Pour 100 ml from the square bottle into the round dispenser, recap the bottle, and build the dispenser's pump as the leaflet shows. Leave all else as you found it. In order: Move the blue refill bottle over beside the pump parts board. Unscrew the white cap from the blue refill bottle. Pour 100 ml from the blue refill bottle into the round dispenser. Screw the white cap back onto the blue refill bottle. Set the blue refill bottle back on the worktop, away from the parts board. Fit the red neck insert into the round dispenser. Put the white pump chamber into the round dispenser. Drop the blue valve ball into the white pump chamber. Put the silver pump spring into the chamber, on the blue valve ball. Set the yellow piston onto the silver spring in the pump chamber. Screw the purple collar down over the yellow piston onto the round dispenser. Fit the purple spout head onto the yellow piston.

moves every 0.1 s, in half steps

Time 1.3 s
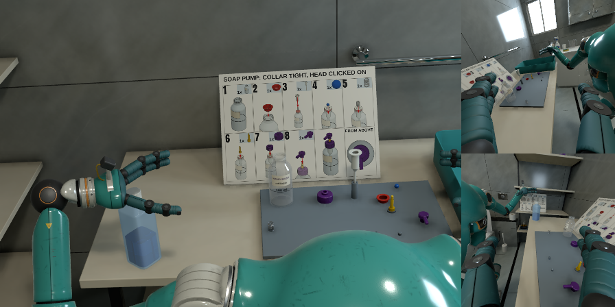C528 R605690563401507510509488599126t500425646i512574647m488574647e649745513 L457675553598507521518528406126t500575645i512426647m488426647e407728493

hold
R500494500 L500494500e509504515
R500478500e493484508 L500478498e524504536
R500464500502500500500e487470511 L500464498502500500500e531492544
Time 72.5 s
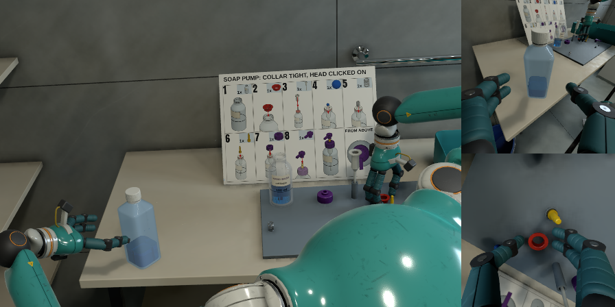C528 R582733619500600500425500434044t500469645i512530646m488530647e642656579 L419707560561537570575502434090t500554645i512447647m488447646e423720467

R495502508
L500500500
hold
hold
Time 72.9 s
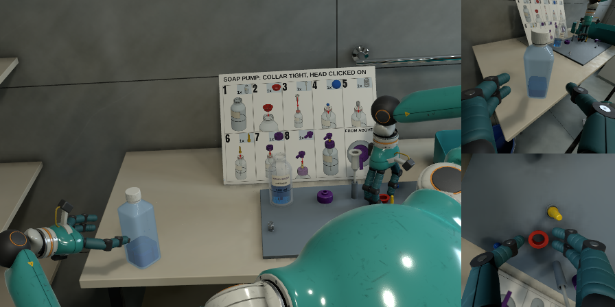C528 R581733620500600500425500434044t500469645i512530646m488530646e641656580 L419707560561537570575502434090t500554645i512447647m488447646e423720467

Rt500504500i500495500m500495500
R500500502
Rt500504500
Rt500504500i500496500m500495500
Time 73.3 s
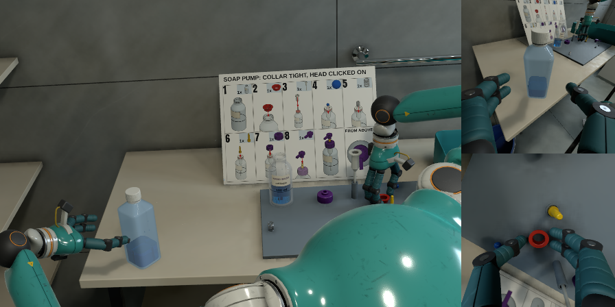C528 R581733620500600500425500434036t500473645i512526646m488526646e641656580 L419707560561537570575502434090t500554645i512447647m488447646e423720467

Rt500504500i500496500m500495500
Rt500504500i500496500m500495500
Rt500504500i500496500m500495500
Rt500504500i500496500m500495500
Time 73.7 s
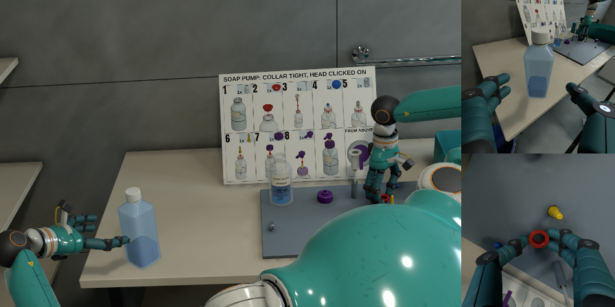C528 R581733620500600500425500434028t500477645i512522646m488522647e641656580 L419707560561537570575502434090t500554645i512447647m488447646e423720467

Rt500499500i500501500m500495500
Rt500501500i500499500m500499500
Rt500506498i500496498m500496498
Rt500511497i500492498m500494498
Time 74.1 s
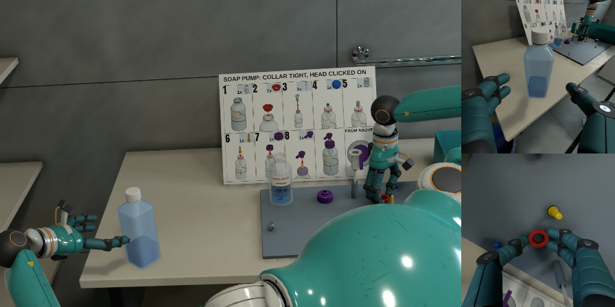C528 R581733620500600500425500434026t500477645i512521646m488520647e641656580 L419707560561537570575502434090t500554645i512447647m488447646e423720467

Rt500508497i500494498m500495498
Rt500507498
Rm500495499
R500486500t500507498
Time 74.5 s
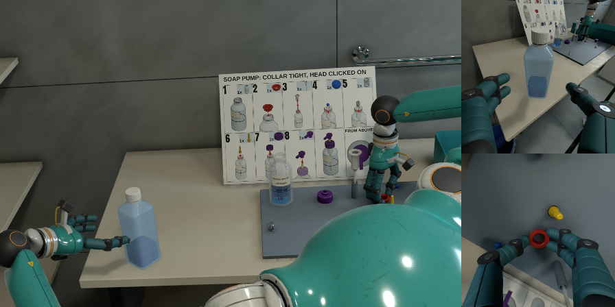C528 R581733620500600500425500434025t500479645i512521646m488520646e641656580 L419707560561537570575502434090t500554645i512447647m488447646e423720467

R500466500i500494499
R500450498m500494498
R499442494
R491434485t500508498i500493498
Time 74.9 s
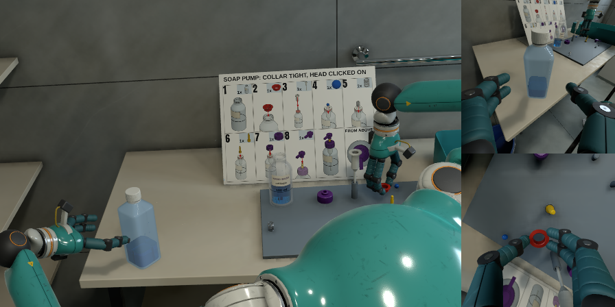C528 R581723619500600500425500434025t500479645i512521647m488520646e643656578 L419707560561537570575502434090t500554645i512447647m488447646e423720467

R480424474
R462422471
R446426475500500498500t500509497i500493498
R431434484t500510497i500492498m500493498
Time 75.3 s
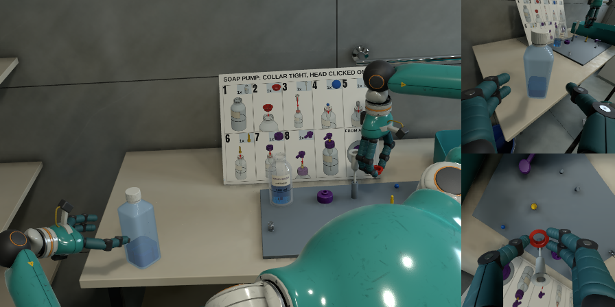C528 R575709614500600500425500434024t500479645i512521646m488520646e639653580 L419707560561537570575502434090t500554645i512447647m488447646e423720467

R420442493e437460535
R412454501e427454534
R409460506e419456531
R407468512
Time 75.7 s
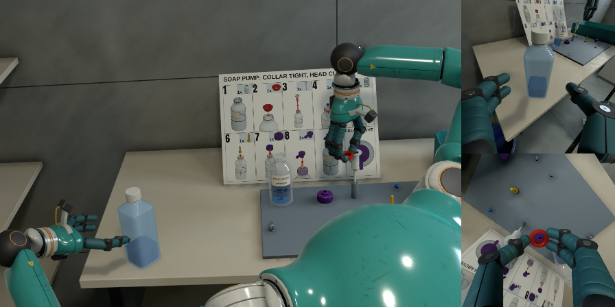C528 R554696613501600500425500434024t500479645i512521647m488520646e624644588 L419707560561537570575502434090t500554645i512447647m488447646e423720467

R406472518
R406476524
R405480530
R411482535
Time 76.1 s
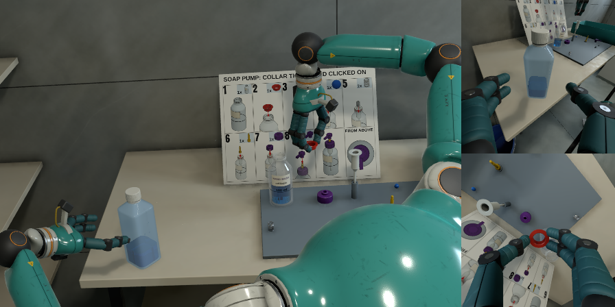C528 R533690618501600500425500434024t500479645i512521647m488520646e603638593 L419707560561537570575502434090t500554645i512447647m488447646e423720467

R421484537t500510496i500491497
R439488533
R458492527
R477494516
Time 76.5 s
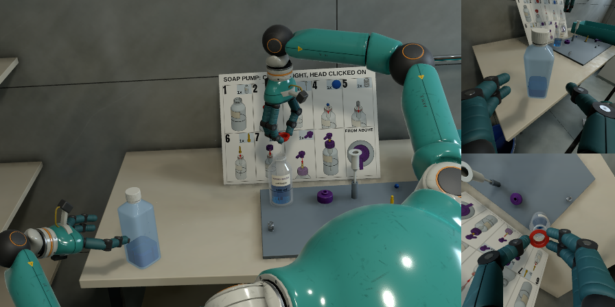C528 R519687625500600500425500434024t500479645i512521646m488520646e586638594 L419707561561537570575502434090t500554645i512447647m488447646e423720467

hold
hold
hold
hold
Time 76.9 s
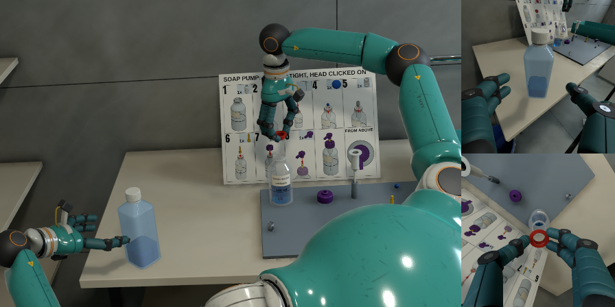C528 R518687626500600500425500434024t500479645i512521646m488520646e585638594 L419707560561537570575502434090t500554645i512447647m488447646e423720467

R498522504e498502502
R496540506498500500500e496508504
R496544504
R498536502
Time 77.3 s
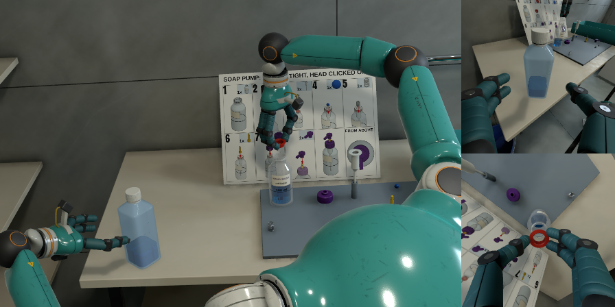C528 R518693627500600499425500434024t500479645i512521646m488520646e584639595 L419707561561537570575502434090t500554645i512447647m488447646e423720467

R500530502
R500528500
R500516500
R500504500
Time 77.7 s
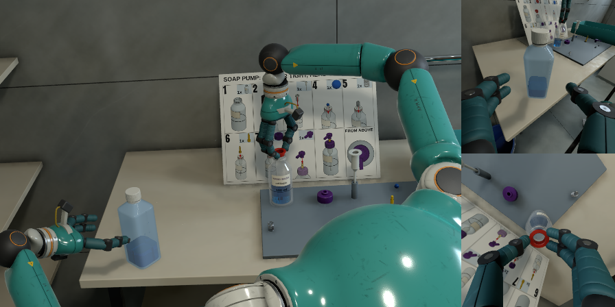C528 R518699627500600499425500434024t500479645i512521646m488520646e585641596 L419707561561537570575502434090t500554645i512447647m488447646e423720467

hold
hold
Rt500505499i500496499m500496499
Rt500499500i500499500m500499500
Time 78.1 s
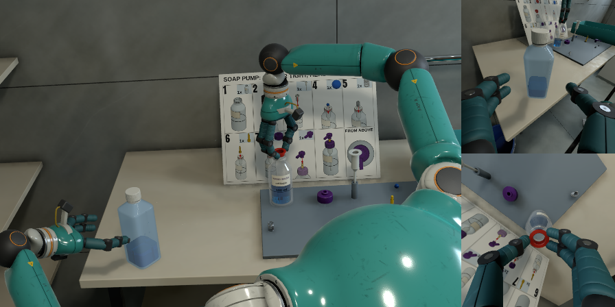C528 R518699627500600499425500434024t500479645i512521647m488520646e585641596 L419707560561537570575502434090t500554645i512447647m488447646e423720467

Rt500499500i500501500m500502500
Rt500498500i500503500m500503500
Rt500497500i500504500m500504500
Rt500494500i500506500m500506500
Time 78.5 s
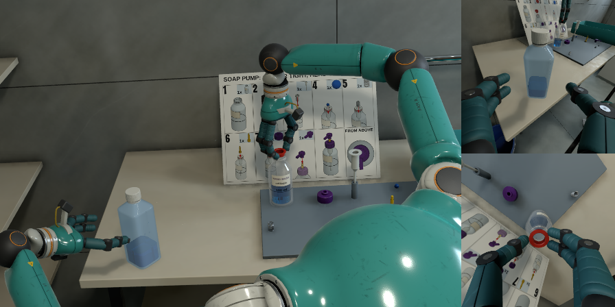C528 R518699627500600499425500434030t500476645i512524647m488522647e585641596 L419707560561537570575502434090t500554645i512447647m488447646e423720467

Rt500495500
Ri500503500m500504500
hold
hold
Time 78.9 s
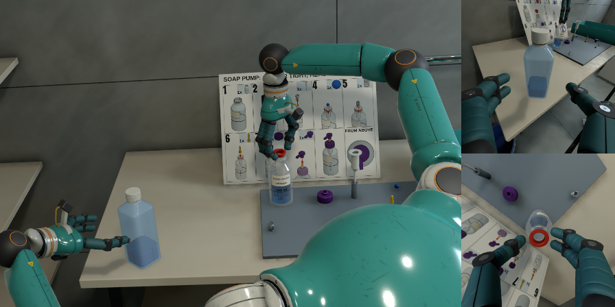C528 R518699627500600499425500434039t500471645i512528647m488528647e585641596 L419707560561537570575502434090t500554645i512447647m488447646e423720467

hold
hold
hold
hold
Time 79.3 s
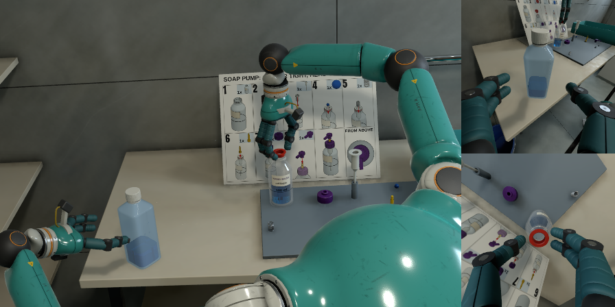C528 R518699627500600499425500434040t500471645i512528647m488528647e585641596 L419707560561537570575502434090t500554645i512447647m488447646e423720467

R502494500
R504480498502500500500
R504478498
R502488498
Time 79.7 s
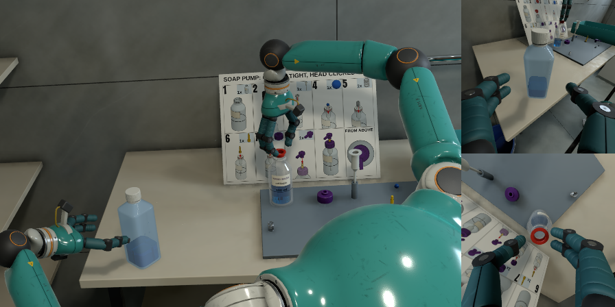C528 R518696627500600500425500434040t500471645i512528647m488528647e586640596 L419707560561537570575502434090t500554645i512447647m488447646e423720467

hold
hold
Rt500504500i500495500m500496500
Rt500512500i500488500m500488500
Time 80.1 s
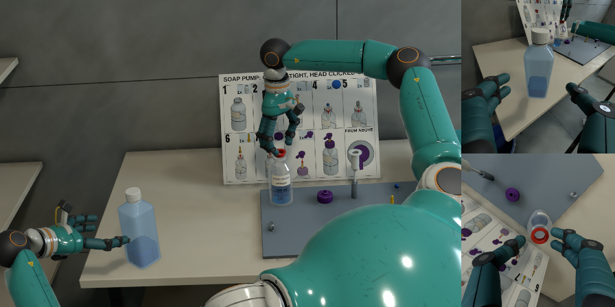C528 R518695627500600500425500434038t500472645i512527647m488527647e586640596 L419707560561537570575502434090t500554645i512447647m488447646e423720467

Rt500512500i500488500m500488500
Rt500512500i500487500m500488500
Rt500503499i500497499m500498499
Rt500506498i500495498m500495498
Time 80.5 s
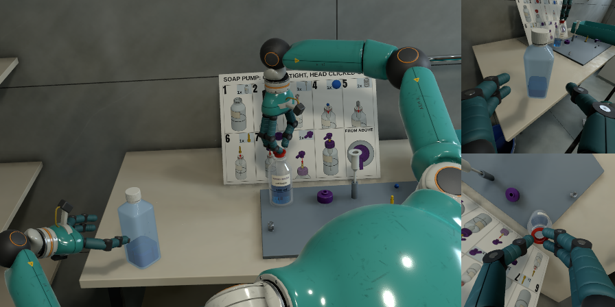C528 R518696627500600500425500434012t500485645i512514647m488515647e586640596 L419707560561537570575502434090t500554645i512447647m488447646e423720467

Rt500501500i500498500m500499500
Rt500505499i500496499m500496499
Rt500507497i500494498m500494498
Rt500501501i500499501m500498501
